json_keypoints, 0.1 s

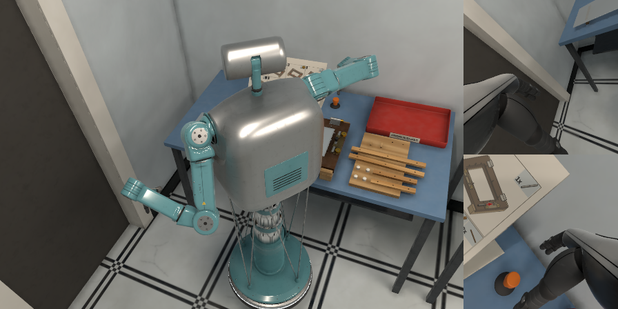R 396 -682 139, 0 0 -100, 80 -60 0, 96, tips 15 -12 123, 24 105 124, 6 106 125. L 151 490 195, 0 0 -100, -100 0 0, 96, tips 15 12 123, 21 -106 124, 4 -106 125. Base. Camera -903 481 1401, 65 -25 -72, -44 -89 -9
{"right": {"points": [396.5, -682.0, 259.3, 349.8, -646.8, 139.5, 442.6, -716.4, 139.1], "thumb": [15.4, -12.3, 123.0], "index": [23.7, 105.4, 124.4], "middle": [6.2, 106.3, 125.1]}, "left": {"points": [150.5, 490.2, 315.5, 92.6, 490.2, 195.4, 208.6, 490.2, 195.5], "thumb": [15.2, 12.0, 123.1], "index": [21.2, -105.7, 124.2], "middle": [4.1, -106.2, 125.3]}, "base": [0.0, 0.0, 0.000]}

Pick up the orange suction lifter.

{"right": {"points": [397.5, -681.4, 248.3, 351.0, -646.3, 128.4, 443.9, -715.8, 128.2], "thumb": [15.6, -12.0, 122.5], "index": [23.7, 102.4, 125.4], "middle": [6.2, 104.3, 125.1]}, "left": {"points": [150.8, 490.1, 315.5, 92.8, 490.1, 195.5, 208.8, 490.1, 195.5]}}
